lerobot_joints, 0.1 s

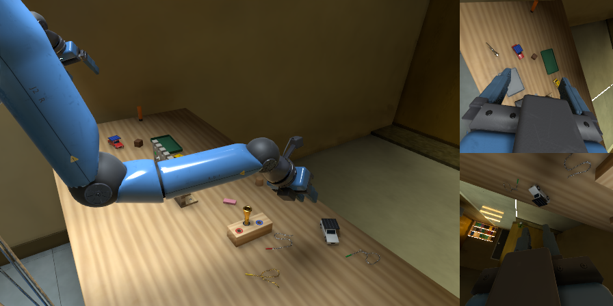R joints 48 9 86 7 -51 138, 474 -626 990, 53 -45 -71, 26 89 -37, 26. L joints 0 17 113 0 -91 28, 631 218 1180, 64 0 -77, 36 -88 30, 94. Torso joints 845. Base. Camera -188 -654 1455, 82 30 -48, 36 -93 2
{"right_j1.pos": 48.4, "right_j2.pos": 9.2, "right_j3.pos": 86.2, "right_j4.pos": 7.4, "right_j5.pos": -51.5, "right_j6.pos": 137.5, "right_grip.pos": 27, "left_j1.pos": 0.2, "left_j2.pos": 17.2, "left_j3.pos": 113.4, "left_j4.pos": -0.1, "left_j5.pos": -90.8, "left_j6.pos": 27.6, "left_grip.pos": 100, "t1.pos": 845.0, "forward.pos": 0.0, "left.pos": 0.0, "turn_left.pos": 0.0}

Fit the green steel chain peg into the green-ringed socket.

{"right_j1.pos": 51.7, "right_j2.pos": 17.1, "right_j3.pos": 75.2, "right_j4.pos": 10.1, "right_j5.pos": -48.4, "right_j6.pos": 147.3, "right_grip.pos": 27, "left_j1.pos": 0.1, "left_j2.pos": 17.2, "left_j3.pos": 113.4, "left_j4.pos": -0.1, "left_j5.pos": -90.8, "left_j6.pos": 27.7, "left_grip.pos": 100, "t1.pos": 845.0, "forward.pos": 0.0, "left.pos": -0.1, "turn_left.pos": 0.0}
